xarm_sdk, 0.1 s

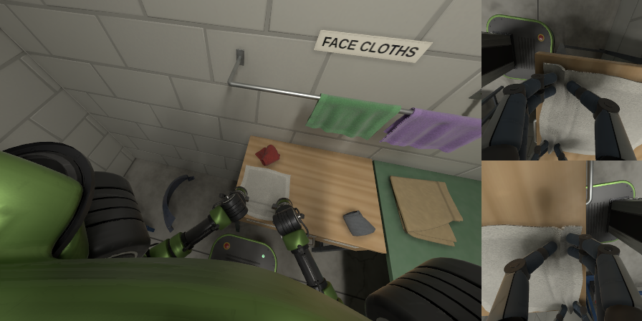R 307 -110 819, 0 0 -100, -100 4 0, 14, tips 0 -16 145, 12 15 146, -12 15 146. L 311 77 819, 0 0 -100, 100 3 0, 15, tips 0 16 145, 12 -16 146, -12 -16 146. Base. Head 14 60. Camera 94 16 1638, 49 12 -87, 24 -97 0
right.set_servo_cartesian([307.4, -110.1, 819.0, 179.8, 0.0, -92.4])
right.set_gripper_position(94)
right.move_thumb(0.0, -15.7, 145.5)
right.move_index(11.5, 15.2, 146.3)
right.move_middle(-11.5, 15.4, 146.5)
left.set_servo_cartesian([311.2, 77.3, 819.2, -179.9, 0.0, 91.9])
left.set_gripper_position(98)
left.move_thumb(0.0, 15.9, 145.5)
left.move_index(11.5, -15.8, 146.2)
left.move_middle(-11.5, -15.7, 146.5)
base.move(0.0, 0.0, 0.0)
head.move(13.9, 60.0)

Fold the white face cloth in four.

right.set_servo_cartesian([310.6, -110.4, 816.8, 179.8, 0.0, -92.4])
right.set_gripper_position(37)
right.move_thumb(0.0, -10.7, 145.5)
right.move_index(11.5, 11.5, 146.4)
right.move_middle(-11.5, 10.4, 146.5)
left.set_servo_cartesian([315.1, 78.3, 817.1, -179.9, 0.0, 91.9])
left.set_gripper_position(42)
left.move_thumb(0.0, 10.9, 145.4)
left.move_index(11.5, -11.8, 146.2)
left.move_middle(-11.5, -10.7, 146.5)
base.move(0.0, 0.1, 0.0)
